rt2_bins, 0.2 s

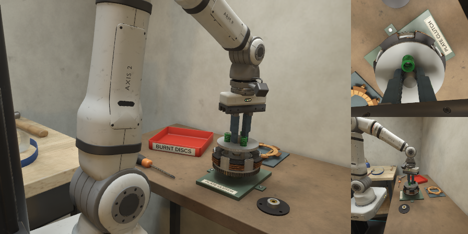R 449 26 126, 0 1 -100, -94 35 1, 20. Camera -158 -445 384, 61 75 -26, 78 -63 2

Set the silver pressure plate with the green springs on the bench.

0 129 127 140 128 128 128 255
